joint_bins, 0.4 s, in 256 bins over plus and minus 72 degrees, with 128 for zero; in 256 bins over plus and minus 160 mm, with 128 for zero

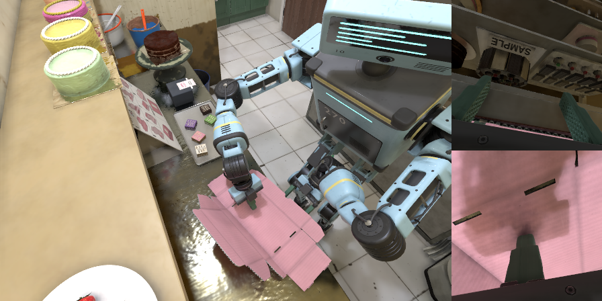R joints 101 23 -90 86 91 -68 -26, 511 -22 839, -8 35 -93, -99 5 11, 0. L joints 101 12 -128 129 14 -100 130, 372 56 788, 74 -3 -67, 4 100 0, 89. Torso joints 418. Base. Camera 773 259 1682, -31 -52 -79, -82 57 -6

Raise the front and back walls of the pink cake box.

126 127 128 126 127 129 127 1 129 128 128 128 128 128 128 206 128 128 128 128
